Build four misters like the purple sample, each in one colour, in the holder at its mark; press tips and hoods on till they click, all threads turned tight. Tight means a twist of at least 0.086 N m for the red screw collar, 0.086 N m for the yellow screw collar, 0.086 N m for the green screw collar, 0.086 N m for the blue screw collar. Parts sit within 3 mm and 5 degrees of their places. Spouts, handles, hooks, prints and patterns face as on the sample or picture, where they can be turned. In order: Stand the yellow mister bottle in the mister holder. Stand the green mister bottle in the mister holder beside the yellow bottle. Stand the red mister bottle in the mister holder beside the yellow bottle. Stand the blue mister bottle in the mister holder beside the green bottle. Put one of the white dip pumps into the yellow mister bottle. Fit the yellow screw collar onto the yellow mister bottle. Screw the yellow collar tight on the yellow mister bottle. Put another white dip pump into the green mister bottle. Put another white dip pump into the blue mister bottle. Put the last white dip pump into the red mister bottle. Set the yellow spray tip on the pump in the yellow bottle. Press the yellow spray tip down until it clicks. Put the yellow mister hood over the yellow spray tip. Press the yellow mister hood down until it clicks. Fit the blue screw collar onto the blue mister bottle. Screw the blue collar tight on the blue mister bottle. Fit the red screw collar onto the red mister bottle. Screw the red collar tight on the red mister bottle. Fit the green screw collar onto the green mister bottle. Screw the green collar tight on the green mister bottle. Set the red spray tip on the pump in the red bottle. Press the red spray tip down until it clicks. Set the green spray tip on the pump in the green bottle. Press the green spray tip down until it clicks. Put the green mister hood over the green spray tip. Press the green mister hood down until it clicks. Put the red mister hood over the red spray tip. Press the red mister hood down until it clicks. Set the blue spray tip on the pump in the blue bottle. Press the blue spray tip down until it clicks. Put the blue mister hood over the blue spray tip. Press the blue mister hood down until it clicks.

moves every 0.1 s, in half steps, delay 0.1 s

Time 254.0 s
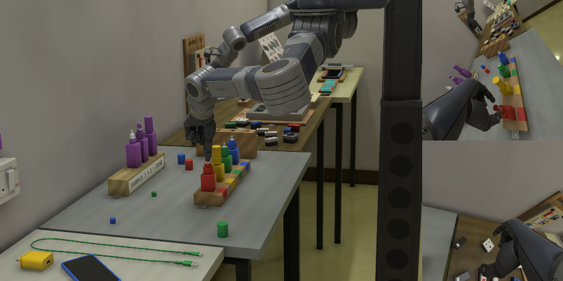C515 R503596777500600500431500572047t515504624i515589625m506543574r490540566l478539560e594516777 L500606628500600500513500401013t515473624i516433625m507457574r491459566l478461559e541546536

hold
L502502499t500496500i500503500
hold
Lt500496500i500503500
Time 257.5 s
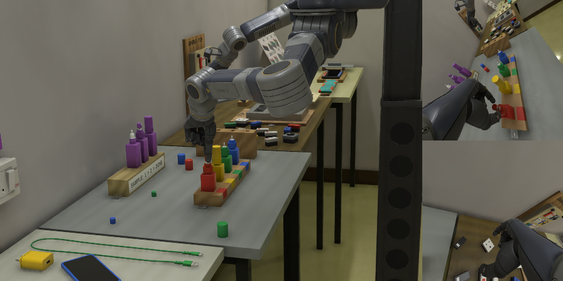C515 R503596777500600500431500572047t515504624i515589625m506543574r490540566l478539560e594516777 L501606628501600500514500401010t515472625i515435625m507458571r490461563l479461558e541547536

L502482499m499499502r500500502l500500501
L502476499
L502480499r500499501
L502486499m500499501
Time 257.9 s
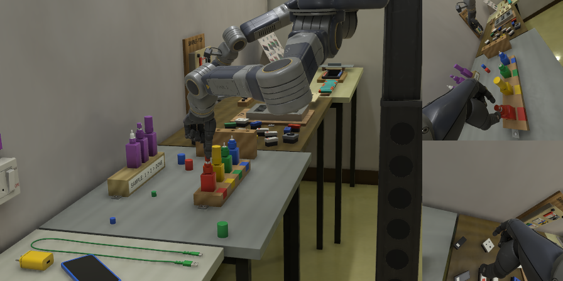C515 R503596777500600500431500572047t515504624i515589625m506543574r490540566l478539560e594516777 L501603628501600500514500401011t515472625i515435625m506457573r490460565l479461560e541546535

hold
hold
hold
L500510500t500502500i500498500
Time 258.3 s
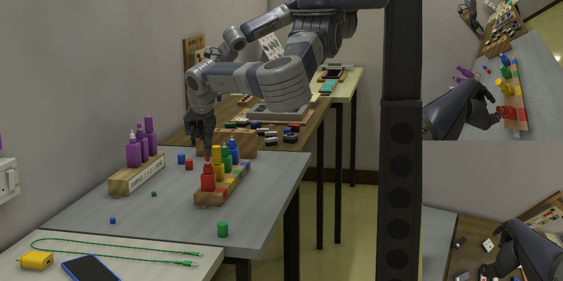C515 R503596777500600500431500572047t515504624i515589625m506543574r490540566l478539560e594516777 L501602628501600500514500401011t515472625i515435625m506456574r490460566l479461560e541545535

L499520503501500502500e495504504
L499520503t500501500i500499500
L500514500
L502508499
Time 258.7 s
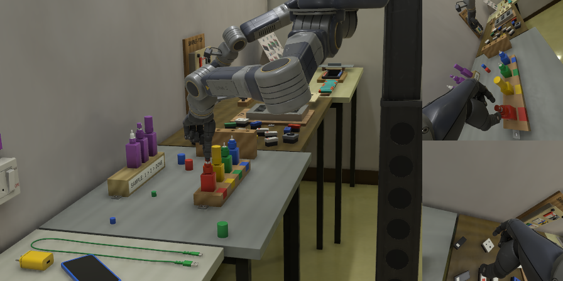C515 R503596777500600500431500572047t515504624i515589625m506543574r490540566l478539560e594516777 L500605628500600500514500401013t515473625i515433625m506456574r490460566l479461560e541546536

hold
hold
L502500499t500495500i500504500
Lt500494500i500505500
Lt500494500i500505500
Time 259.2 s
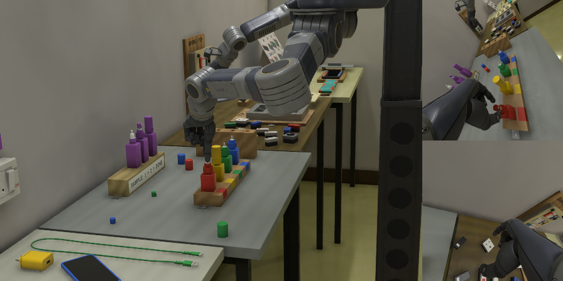C515 R503596777500600500431500572047t515504624i515589625m506543574r490540566l478539560e594516777 L500606628500600500514500401010t515471625i515435625m506456574r490460566l479461560e541546536

Lt500495500i500505500
Lt500495500i500505500
Lt500498499i500502499
Lt501495498i501505498m500500498r500500498l500500498
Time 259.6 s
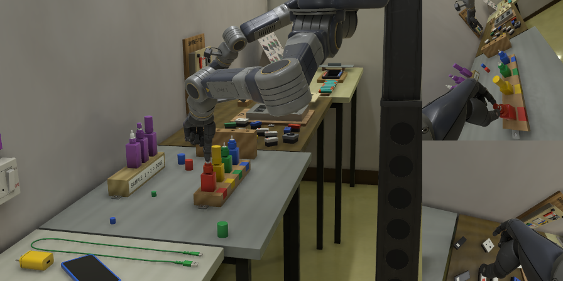C515 R503596777500600500431500572047t515504624i515589625m506543574r490540566l478539560e594516777 L500606628500600500514500401003t515466625i515440626m506456574r490460566l479461560e541547536

L502500499500498500500m500500497r500500497
L502500499500494500500t501494499i501505499m500500497r500500497l501500497
L502500499500490500500t500494499m500500497r500500497
L502498499500488500500m500500497l501499498
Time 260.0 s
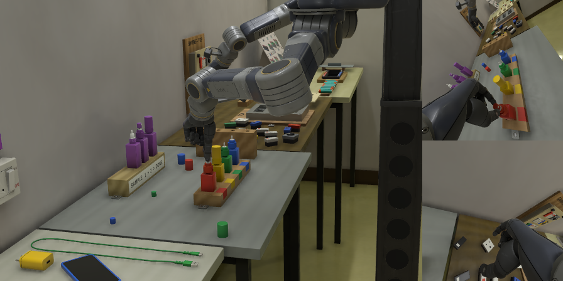C515 R503596777500600500431500572047t515504624i515589625m506543574r490540566l478539560e594516777 L500606628500600500517500401002t515465624i516441625m506456571r490460563l479461557e541546536

L502498499500490500500i500506498m500500497r500499498l500499498
L502500499500494500500m500500497
Lt501494498i501506498r499499498l500500499
Ll500500499
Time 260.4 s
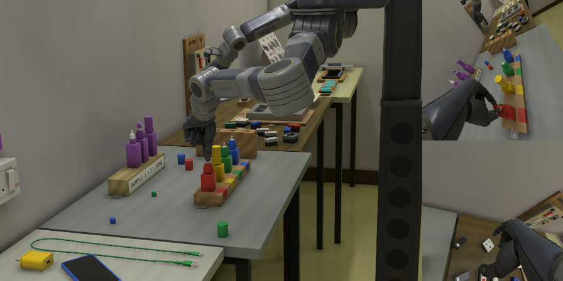C515 R503596777500600500431500572047t515504624i515589625m506543574r490540566l478539560e594516777 L500606628500600500523500403002t515465625i516441625m506456568r490459560l479460555e542546535

hold
L501500497500498500500
L501500496500492500500
L501498496501488502500
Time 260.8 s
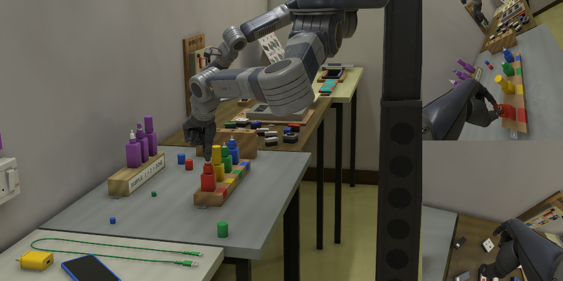C515 R503596777500600500431500572047t515504624i515589625m506543574r490540566l478539560e594516777 L500606628500600500526500403002t515465624i516441625m506456567r490459559l478460554e543546535

L501498497501486502500
L502500499500488500500
L502500499
L502498499500498500500
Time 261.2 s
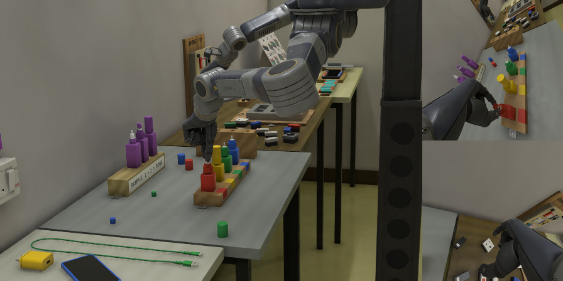C515 R503596777500600500431500572047t515504624i515589625m506543574r490540566l478539560e594516777 L500606628500600500533500406002t515465624i516441625m506456567r490459559l478460554e544547535

hold
hold
Lt501495499i501504499m500500499
Lt500498500i500501500m500500499
Lt500501500i500499500m500500501
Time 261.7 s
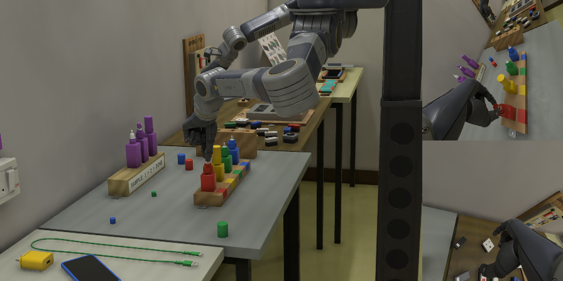C515 R503596777500600500431500572047t515504624i515589625m506543574r490540566l478539560e594516777 L500606628500600500534500406002t515465625i516441625m506456567r490459559l478460554e544547535

Lt500502500i500498500m500500501
Lt500503500i500497500
Lt500504500i499496500
Lt500504500m500500502r500500502l500500502
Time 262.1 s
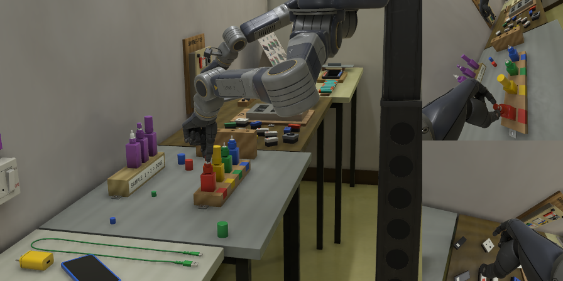C515 R503596777500600500431500572047t515504624i515589625m506543574r490540566l478539560e594516777 L500606628500600500534500406006t515468625i516438626m506456568r490459559l478460554e544547535

Lm500501504r500502503l500500503
Li500499500m500501505r501502504
Li500499500
L501498497m500500502r500500502l500500502
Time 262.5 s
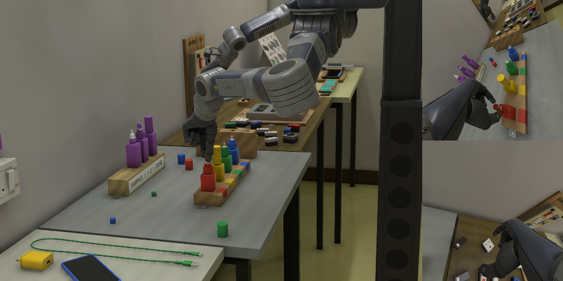C515 R503596777500600500431500572047t515504624i515589625m506543574r490540566l478539560e594516777 L500606628500600500534500406010t515471625i515435626m507457572r490461563l478460557e544547535

L501488497m500500502r500499503l501501503
L502478499e493482498
L502478499
L502484499
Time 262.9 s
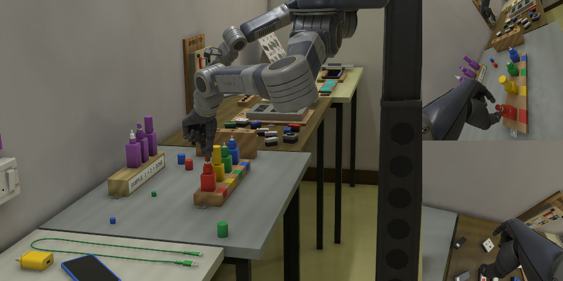C515 R503596777500600500431500572047t515504624i515589625m506543574r490540566l478539560e594516777 L500603627500600500534500406011t515471625i515434626m507457574r491460566l479461560e544545534

L502490499
hold
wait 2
L503500501t500494500i500505500
L504502501
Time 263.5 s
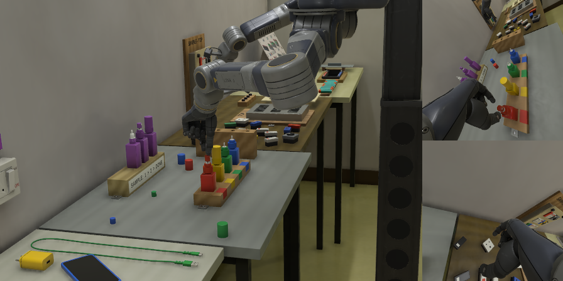C515 R503596777500600500431500572047t515504624i515589625m506543574r490540566l478539560e594516777 L500601627500600500534500406011t515471625i515434626m507457574r491460566l479461560e543543534

L504502501t500494500i500506500
Lt500494500i501506500
Lt500495500i501506500
Lt500494500i501506500
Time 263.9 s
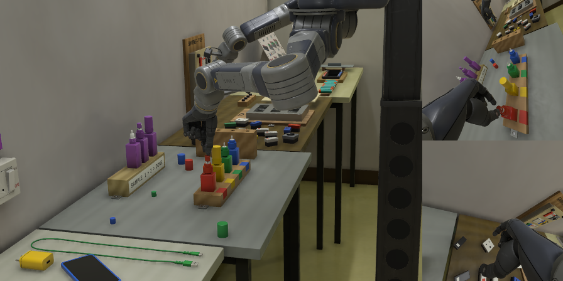C515 R503596777500600500431500572047t515504624i515589625m506543574r490540566l478539560e594516777 L500602628500600500534500406000t515464625i516441626m507457574r491460566l479461560e543544534

L502504499t500494500i501506500
L502510499t501493498i501507498m500500499
L502514499t501486495i502514495m500500497r500500497l500500498
L502514499t501487496
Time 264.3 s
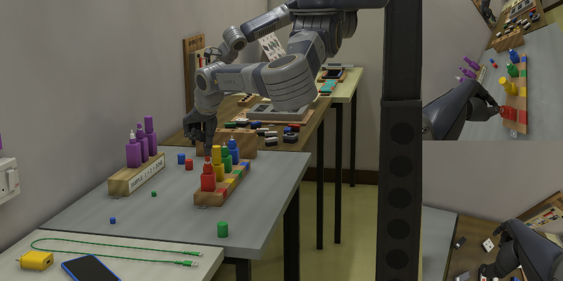C515 R503596777500600500431500572047t515504624i515589625m506543574r490540566l478539560e594516777 L500603628500600500534500406000t515459625i517449625m507457574r491460566l479461560e544545534

L501514497t500497499i500499500m500500497r500500497l500500497
L501518497i500499500m500500499
L499522498m500500501r499500501l500500501
L499524496m500500502r499500502
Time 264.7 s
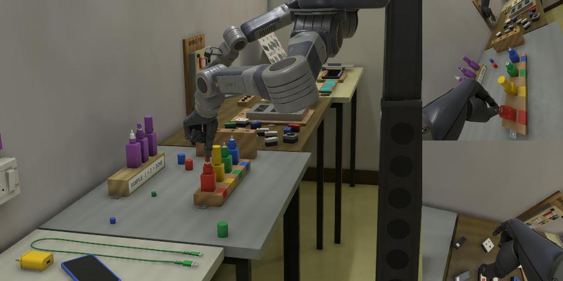C515 R504596777500600500431500572047t515504624i515589625m506543574r490540566l478539560e593516777 L500604628499600501534501406000t514460625i517450625m507457571r491460563l479461557e544545534

L499526496m500500502r500500502l500500502
Lm500500502r500500502
hold
hold
L501506496t501498500i500498501
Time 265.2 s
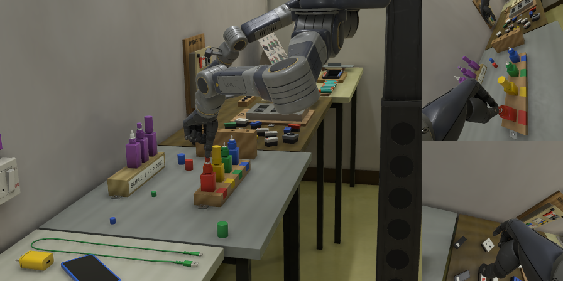C515 R504596777499600500431500572047t515504624i515589625m506543574r490540566l478539560e593516777 L500604628499600501534501406000t514460625i517450625m507457574r490460566l478461559e543546535

L499486496t501504500i499493501l500500501
L488472502t501511500i498487500
L475466508500502500500t501512500i498485500
L451480518500510500500t500509500i499489499e444490522
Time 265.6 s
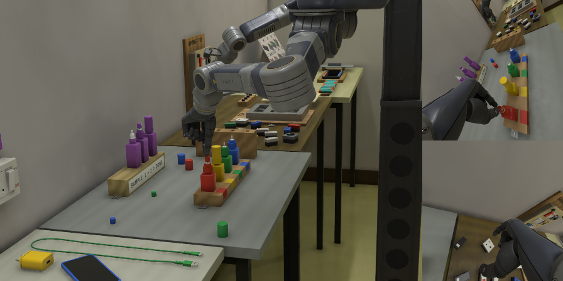C515 R503596777500600500431500572047t515504624i515589625m506543574r490540566l478539560e593516777 L499602628500600500534500406000t515464625i516444627m507457574r490460566l478461560e542544535

L424500526500516500500e426502536
L409518531500518500500e421514548
L409532531500518500500
L415544529501518502500
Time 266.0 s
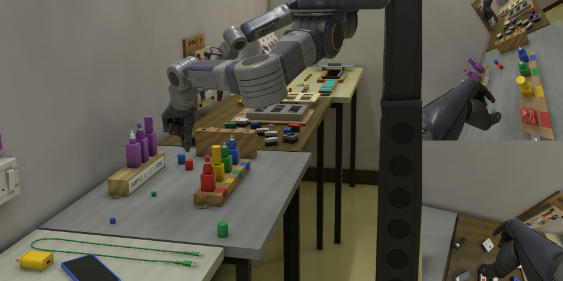C515 R503596777500600500431500572047t515504624i515589625m506543574r490540566l478539560e594516777 L484601633501600500524499403012t515473625i515434626m507457574r490460566l478461560e528544542

L423556527501518502500
L436570523501518502500e453540563
L450578516500518500500e464540560
L469570508501512502500e482534542
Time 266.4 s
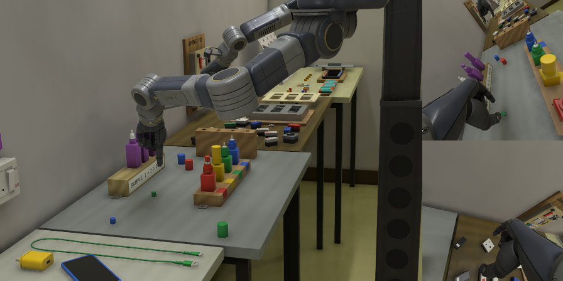C515 R503596777500600500431500572047t515504624i515589625m506543574r490540566l478539560e594516777 L466613640501600500510500400013t515473625i515433626m507457574r490460566l478461560e516553555

L488556502
L499530498
hold
hold
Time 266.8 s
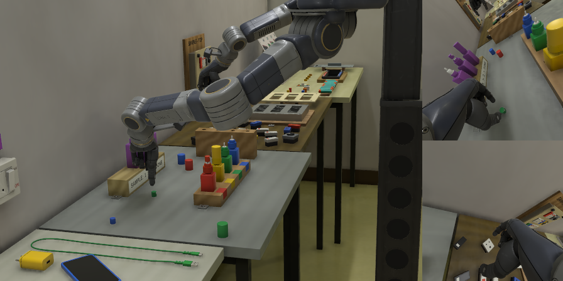C515 R503596777500600500431500572047t515504624i515589625m506543574r490540566l478539560e594516777 L462626641501600500504500400013t515473625i515433626m507457574r490460566l478461560e514559562

hold
hold
L502514499500502500500
L501526497
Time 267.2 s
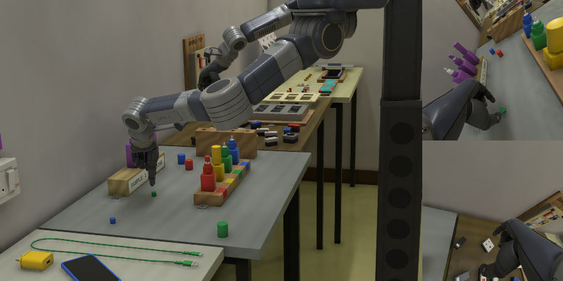C515 R503596777500600500431500572047t515504624i515589625m506543574r490540566l478539560e594516777 L462626641500600500504500400013t515473625i515433626m507457574r490460566l478461560e514559561

L502530499
L502528499
L504522499
L501516497
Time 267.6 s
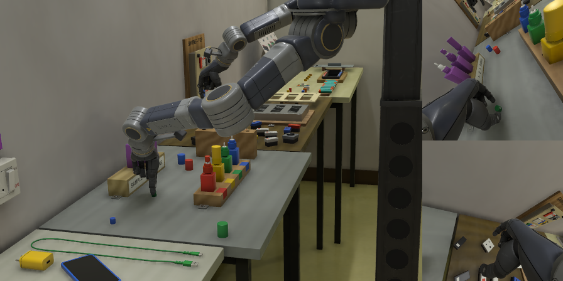C515 R503596777500600500431500572047t515504624i515589625m506543574r490540566l478539560e594516777 L462632641500600500504500400013t515473625i515433626m507457574r490460566l478461560e514563563

L501508497
L502500499
hold
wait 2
L502500499t500493500i500506500
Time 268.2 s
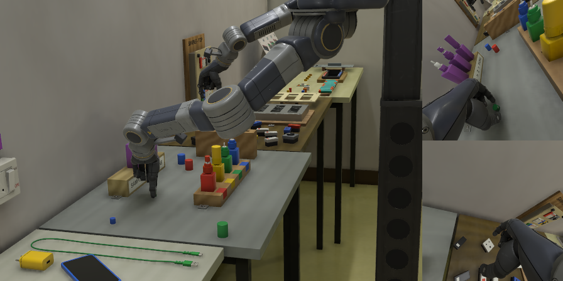C515 R503596777500600500431500572047t515504624i515589625m506543574r490540566l478539560e594516777 L462634641500600500504500400013t515473625i515433626m507457574r490460566l478461560e515564564

L503502501
Lt500494500i500507500
Lt500498499i500503499
Lt501494498i501506498m500500499r500500499l501500499
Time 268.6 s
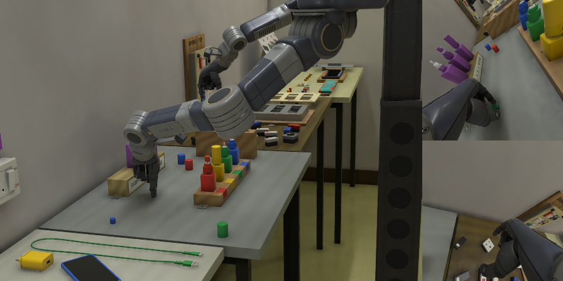C515 R503596777500600500431500572047t515504624i515589625m506543574r490540566l478539560e594516777 L462634641500600500504500400003t515467625i515439626m507457574r490460566l478461560e515564564

Lt501493498i501506498m500500497r500500497l501500497
hold
L502494499m500500497r500500497l500500497
L502474499m500500497r500500497
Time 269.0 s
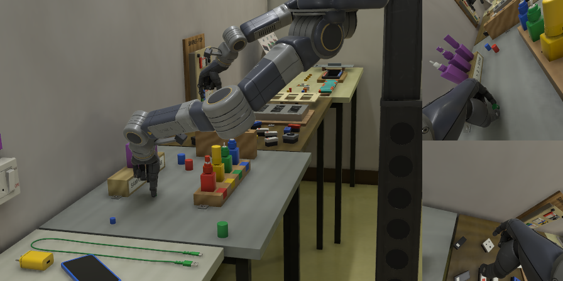C515 R503596777500600500431500572047t515504624i515589625m506543574r490540566l478539560e594516777 L462634641500600500504500400002t515465624i516440625m507457571r490460563l479461557e515564564

L506450500m500500497l500500498e490472488
L519426507500498500500e493456477
L534410514500496500500m500499498r500499499l500499498e494452475
L550410524500494500500e500454473
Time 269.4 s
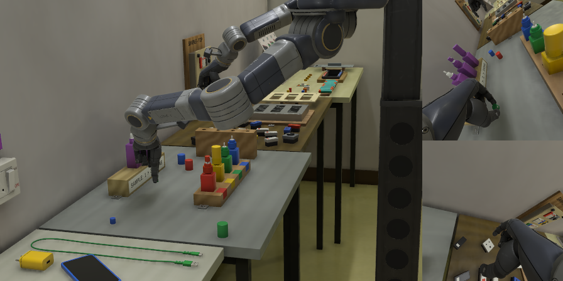C515 R503596777500600500431500572047t515504624i515589625m506543574r490540566l478539560e594516777 L465622642500600500505500400002t515465624i516440625m507456568r490460561l478460555e514558561

L562418530e498456480
L572428536499496498500m500500499r500499499
L579438538499494498500
L586448540500494500500
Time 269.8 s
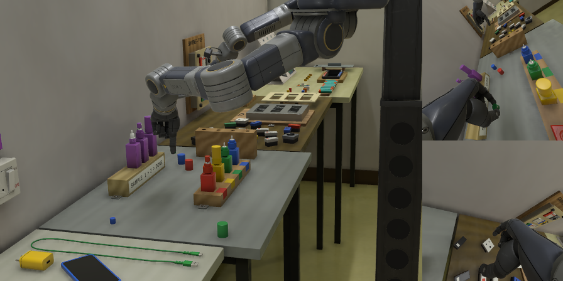C515 R503596777500600500431500572047t515504624i515589625m506543574r490540566l478539560e594516777 L481603650500600499509499400002t515465624i516440625m507455567r490459559l478460553e514546555

L589456543500496500500
L594466545500496500500e480468515
L594476545500494500500e475472521
L587492542501496497500
